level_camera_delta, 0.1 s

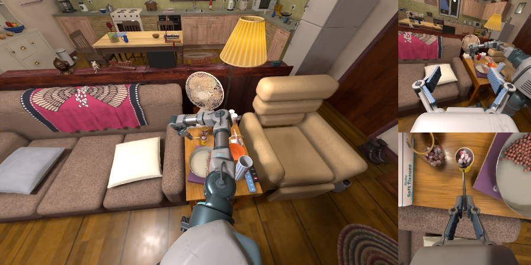R -62 805 618, 41 90 10, 25 0 -97, 8. L -475 382 -129, 25 7 97, 96 -17 -24, 96. Base. Head -72 50. Camera 914, 0 77 64, 100 0 0

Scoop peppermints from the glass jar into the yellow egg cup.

R505489504496503517492 L500500500 B500500500 E501500
